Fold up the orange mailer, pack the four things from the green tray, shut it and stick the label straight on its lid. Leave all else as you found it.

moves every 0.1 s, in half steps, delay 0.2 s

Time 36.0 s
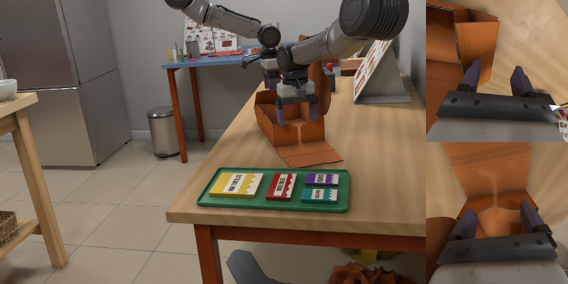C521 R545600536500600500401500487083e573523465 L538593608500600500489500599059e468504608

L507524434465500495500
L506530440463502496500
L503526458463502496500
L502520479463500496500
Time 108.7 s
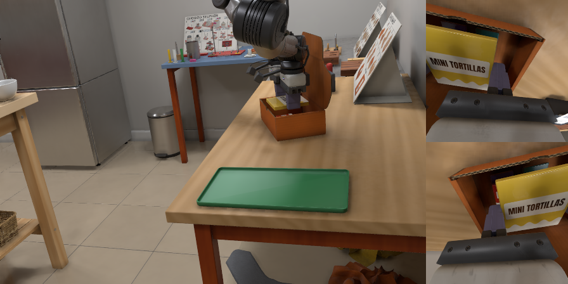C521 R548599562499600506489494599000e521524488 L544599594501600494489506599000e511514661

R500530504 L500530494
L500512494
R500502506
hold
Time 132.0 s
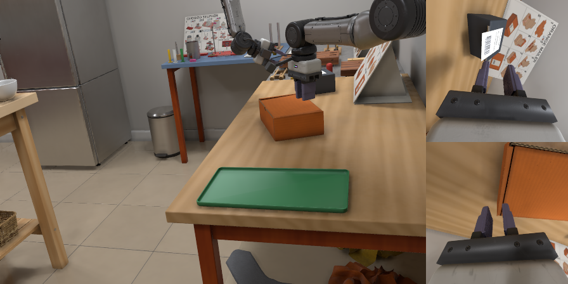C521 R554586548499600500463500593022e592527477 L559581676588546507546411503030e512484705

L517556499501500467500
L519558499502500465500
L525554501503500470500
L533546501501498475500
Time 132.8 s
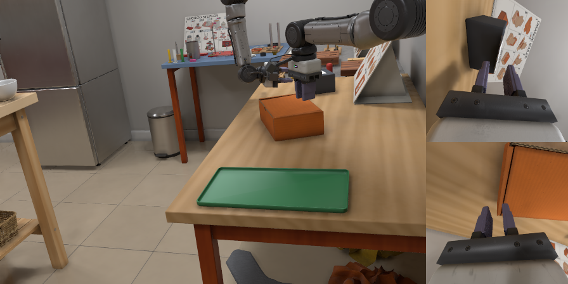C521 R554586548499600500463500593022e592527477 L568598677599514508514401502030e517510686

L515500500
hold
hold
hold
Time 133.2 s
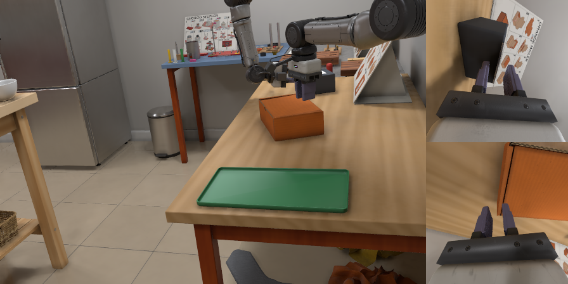C521 R554586548499600500463500593022e592527477 L575598678599514508514401502030e520511687

L500500500502500501470
hold
hold
hold
hold
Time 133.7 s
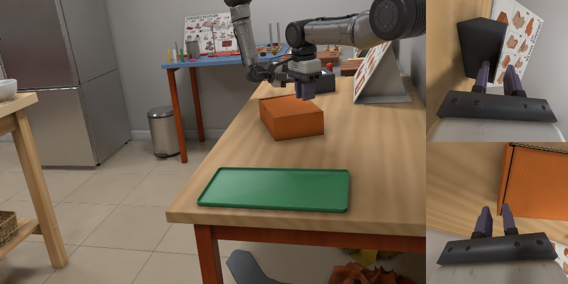C521 R554586548499600500463500593022e592527477 L575598678599514508514401501029e520511687

hold
hold
L500506500499500502500
L494506500
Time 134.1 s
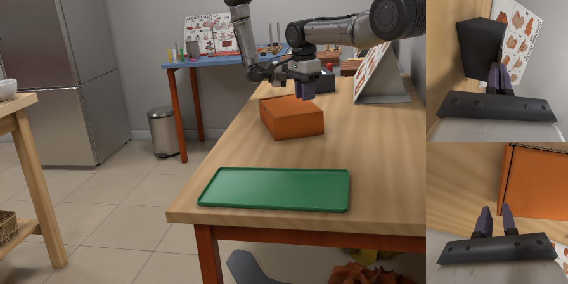C521 R554586548499600500463500593022e592527477 L575598678599513508513401501001e520511687

L484506499
L471500498
L456490495
L447470495
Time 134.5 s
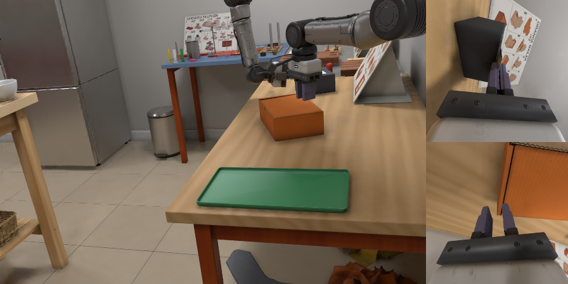C521 R555586548499600500463500593022e592527477 L575598678599512508512401501000e520512686

L463444498
L473434484
L469440456e480460525
L468460424
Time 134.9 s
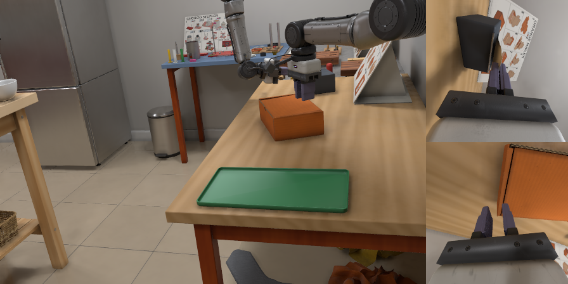C521 R554586548499600500463500593022e592527477 L567591677599514509514401501000e515505691

L472480402
L474496395
L474500395
L474500395
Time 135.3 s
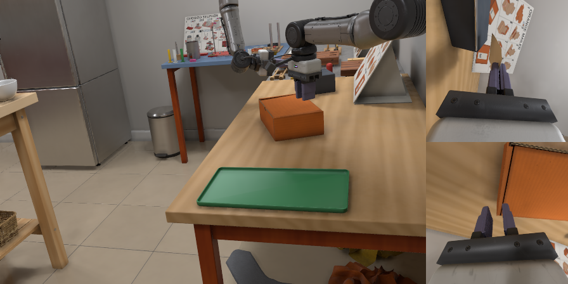C521 R554586548499600500463500593022e592527477 L561582663599515509515401501000e510501692

L474500395
L474500395
L474500395
L474500397
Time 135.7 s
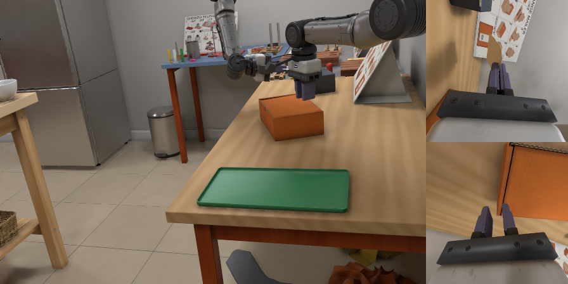C521 R554586548499600500463500593022e592527477 L555582640599514509514401501000e506508682

L476502397
L476502395
L474500395e490532428
L474500397
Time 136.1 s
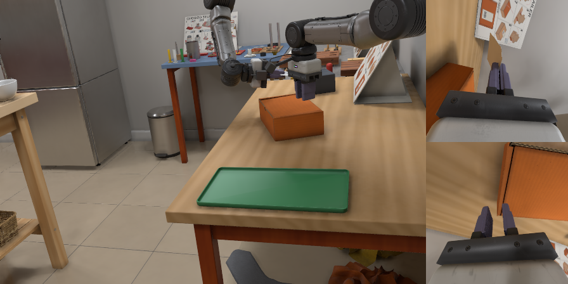C521 R554586548499600500463500593022e592527477 L549582618599514509514401501000e501515669

L476500397
L474500397
L474500395
L477500402500500500500
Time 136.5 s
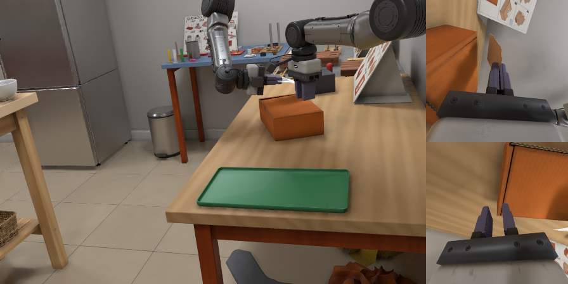C521 R554586548499600500463500593022e592527477 L544582596599514509514401501000e499521652

L480500413
L485500437
L494500471
hold
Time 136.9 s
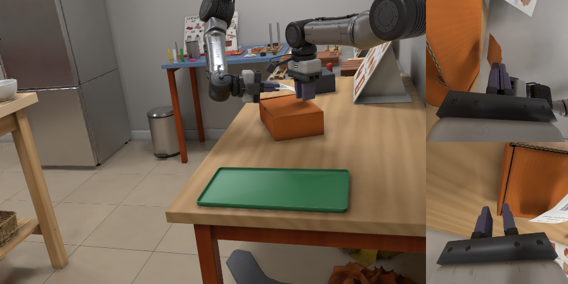C521 R554586548499600500463500593022e592527477 L539582575599514509514401501000e498524634

hold
hold
L500526500
L498550501
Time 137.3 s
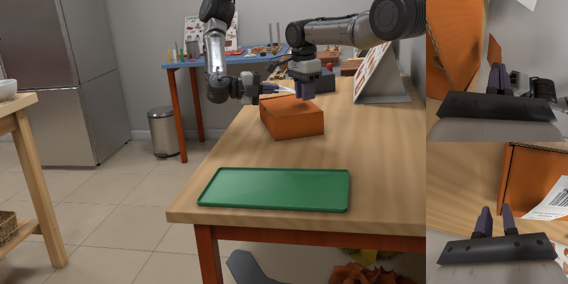C521 R554586548499600500463500593022e592527477 L538582571599514509514401501000e498524630

L500550500
L498536499
L496526501
L498522501
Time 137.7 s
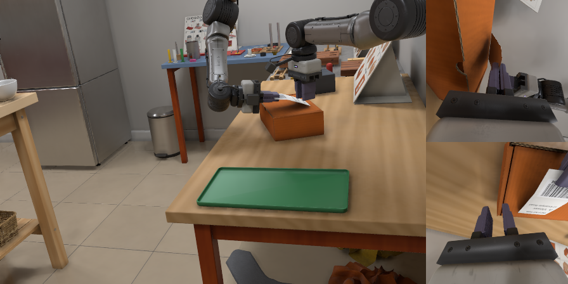C521 R554586548499600500463500593022e592527477 L538590571599514509514401501000e501526624

L500512500
hold
hold
hold
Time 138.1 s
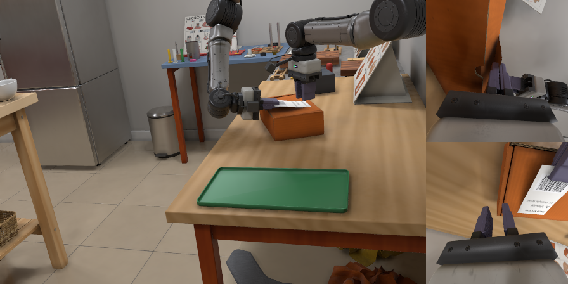C521 R554586548499600500463500593022e592527477 L537594571599514509514401501000e503527620

hold
L501502498
L499502498
hold
hold
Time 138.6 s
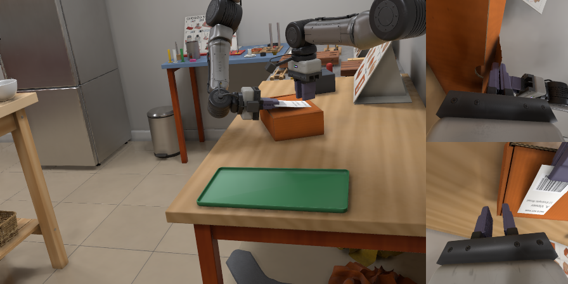C521 R554586548499600500463500593022e592527477 L537595571599514509514401501000e503527620

hold
R504508528e504510528
R506516558e503522555
R509520584e496526572
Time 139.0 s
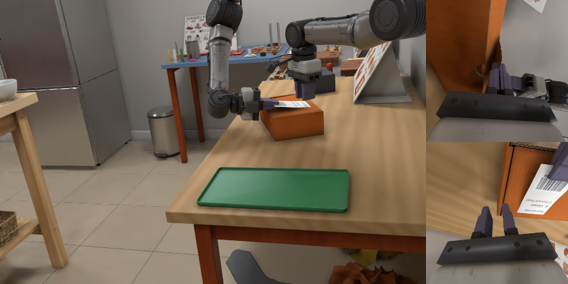C521 R554586548499600500463500593022e592527477 L537595571599514509514401501000e503527619

R508520588e492526577
R509520582e493520573
R510520567500502500500e495516561
R505526541e495508538
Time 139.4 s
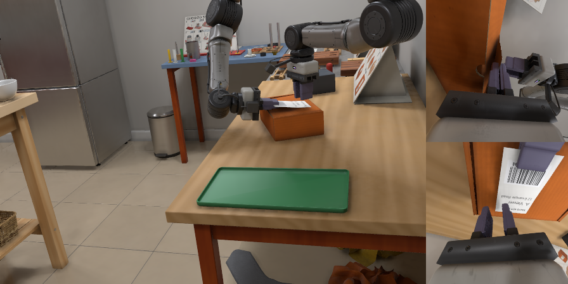C521 R556591565499600500463500593022e592532491 L537595571599514509514401501000e503526619

R500532513e496504515
R499532498e497500503
R499524498
R500512500
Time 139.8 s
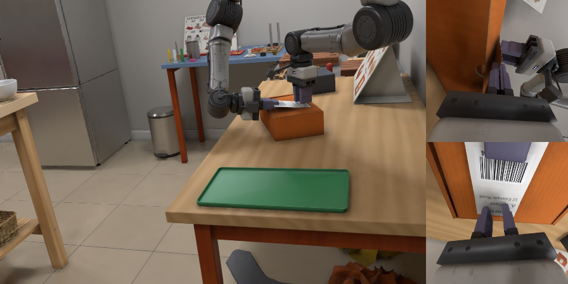C521 R557597572499600500463500593022e591534500 L537595571599514509514401501000e503526619

hold
hold
L500500500500500500512
hold
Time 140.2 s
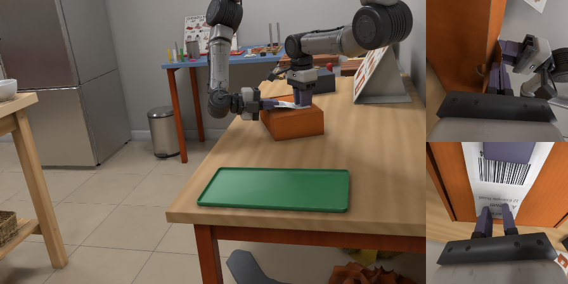C521 R557598572499600500463500593022e590534500 L537595571599514509514401501000e503526619

hold
hold
hold
hold
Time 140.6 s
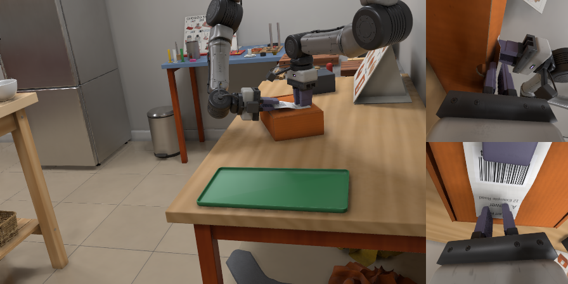C521 R557598572499600500463500593022e590534500 L537595571599514509514401501012e504526619

L493498502
L481498501
L467494499
L461490497
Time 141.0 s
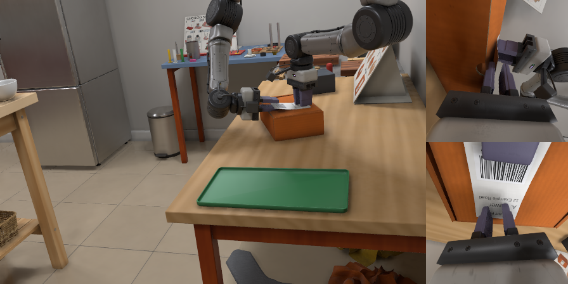C521 R557598572499600500463500593022e590534500 L536595571599514509514401501012e503526619

L449484498
L435474496
L429468494
L433468495
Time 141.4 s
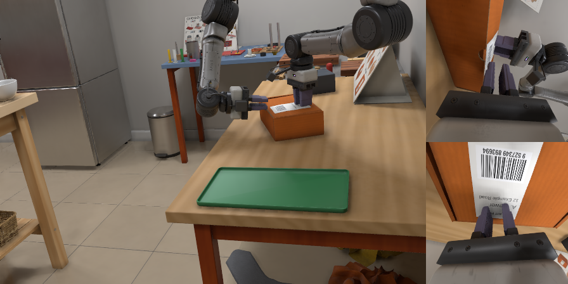C521 R557598572499600500463500593022e590534500 L527592570599514509514401501012e500524617

L453476497
L477490500
hold
hold
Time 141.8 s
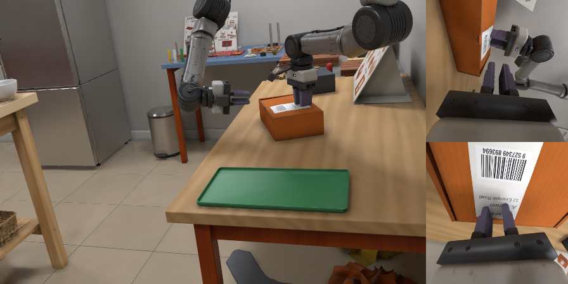C521 R557598572499600500463500593022e590534500 L515586569599515509514401501012e494520616

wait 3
L501500502
hold
hold
L499500502
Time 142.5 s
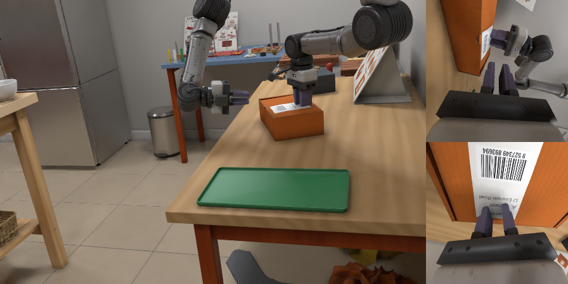C521 R557598572499600500463500593022e590534500 L515586569599514509514401501012e494520615

hold
L499500502500500500540
R498500501 L499500502500500500540
R492492500 L499500502500500500540
R471490498 L500498500500500500540
R456496495 L501498498500500500540
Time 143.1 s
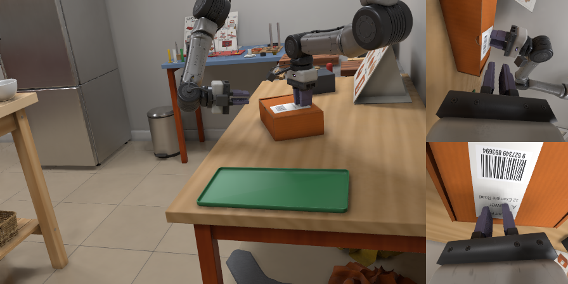C521 R557598572500600500463500593022e590534500 L515586569599514509514401501012e493520616

R466510496 L498500499500500500538
R488518499
R502514501
R502508501
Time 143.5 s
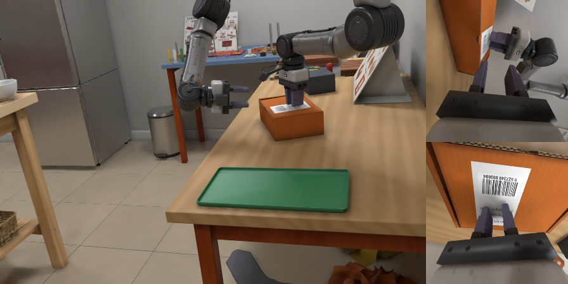C521 R550598572499600500463500593022e586535500 L514586569599514509514401501040e493520616

R502500501
R496490501e506500500
R475488499
R457496496
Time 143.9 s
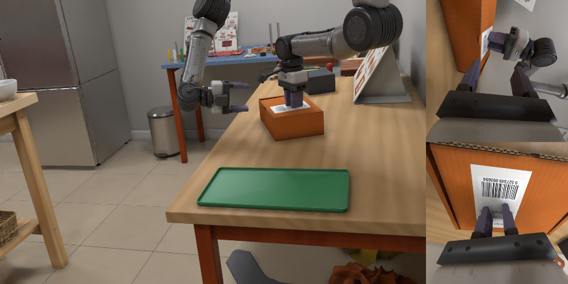C521 R550598572500600500463500593022e585535500 L515586569599514509514401501060e493520616

R464510496
R486518498
R502516501
R502508501
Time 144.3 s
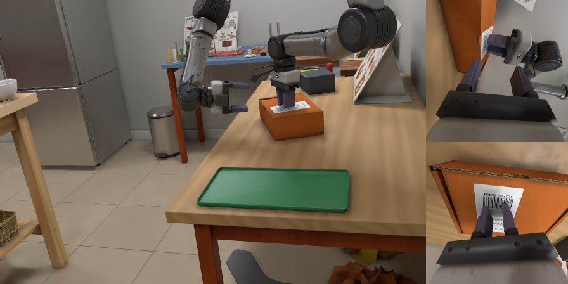C521 R543598571499600500463500593022e582535501 L514586569599514509514401501060e493520616

R500498500
R494488500
R475488499
R457496496e480502505
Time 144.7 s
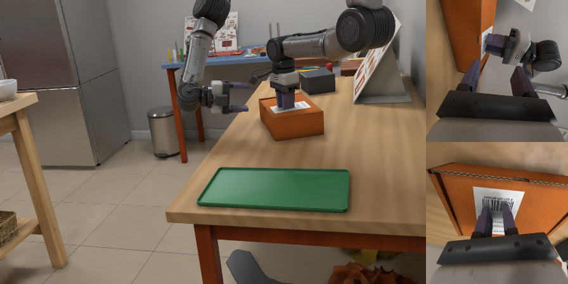C521 R543598571500600500463500593022e581535501 L515586569599514509514401501060e493520616

R468510497
R490520499
R502516501
R502508499
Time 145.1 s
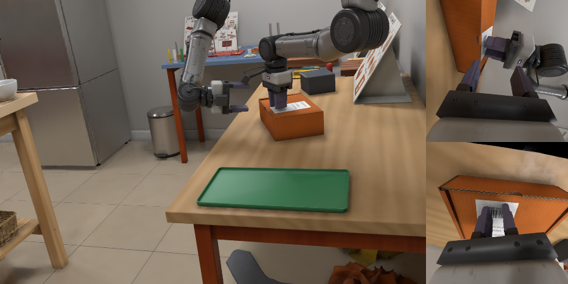C521 R537598571499600500463500593022e578536502 L514586569599514509514401501060e493520616

R501498498
R498488499
R498488499
hold
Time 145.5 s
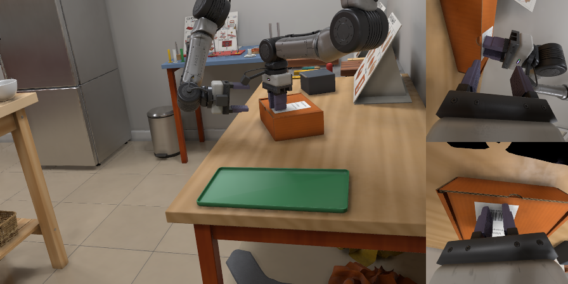C521 R537598571498600500463500593022e578536502 L515586569599514509514401501060e493520616

hold
R500500500
R501496498500500500538
R509478490
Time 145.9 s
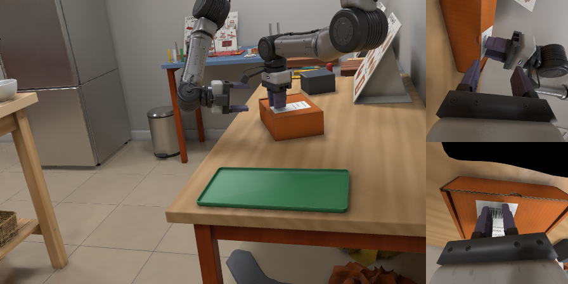C521 R536597571499600500463500593022e577536501 L515586569599514509514401501060e493520616

R521460479
R530452461e533490458
R534454447
R535458437
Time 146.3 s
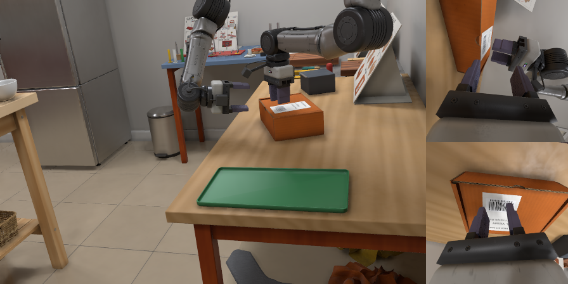C521 R539591568499600500464499593040e579535498 L515586569599514509514401501060e493520616

R532460434
R528464439e532476441
R525472449e529478452
R517484472
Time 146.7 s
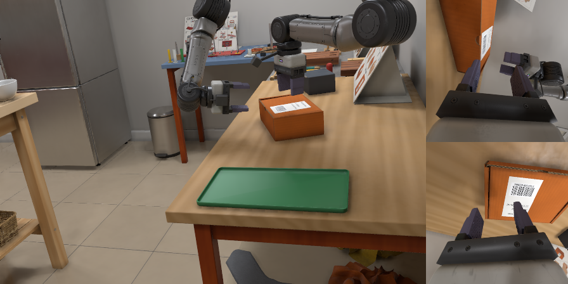C521 R546582554499600500463499593060e586531485 L515586569599514509514401501060e493520616

hold
R498500499
hold
hold
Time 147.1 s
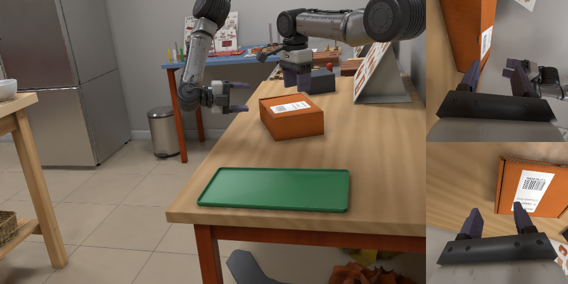C521 R549579549499600500463500593060e590528478 L515586569599514509514401501060e493520616

hold
R499500502
hold
hold
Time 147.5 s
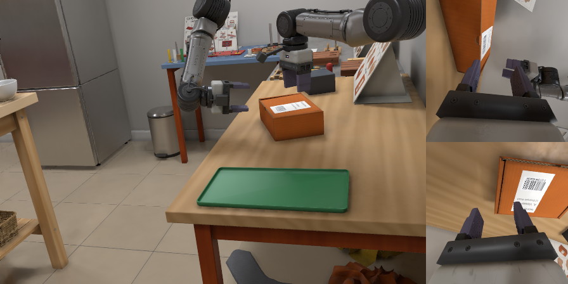C521 R549579549499600500463500593060e590528478 L515586569599514509514401501060e493520616

hold
hold
hold
hold
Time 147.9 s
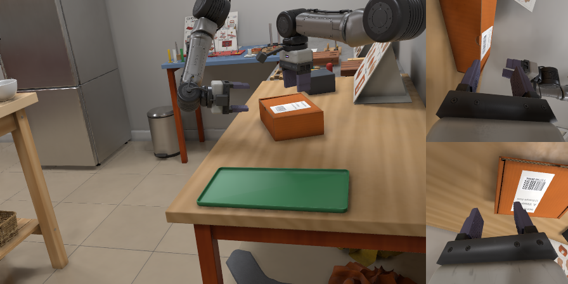C521 R549579549499600500463500593060e590528479 L515586569599514509514401501060e493520616

hold
hold
hold
hold
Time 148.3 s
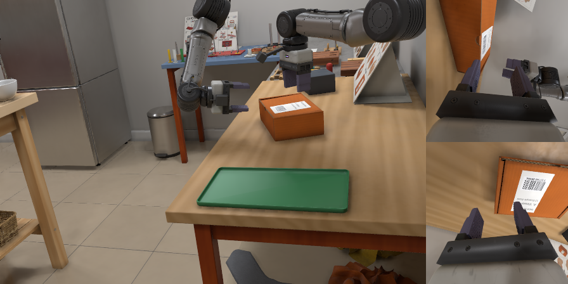C521 R549579549499600500463500593060e590528479 L515586569599514509514401501060e493520616

done
